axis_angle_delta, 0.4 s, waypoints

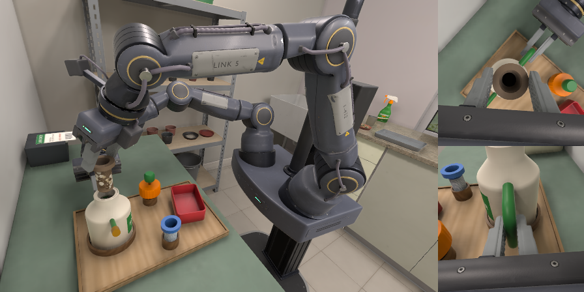R 642 14 78, -15 91 -37, 99 17 0, 13. L 630 89 236, 34 -33 -88, -69 -72 0, 44. Base. Camera 587 490 471, -41 -79 -46, -91 40 13

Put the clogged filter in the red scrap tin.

right position: 0.0 0.0 0.0; rotation: -0.63 0.64 0.44 0.1; gripper: 0.7
left position: -12.2 -2.5 -1.8; rotation: -0.18 -0.98 0.07 0.1; gripper: 3.9
base: 0.0 0.0 0.0
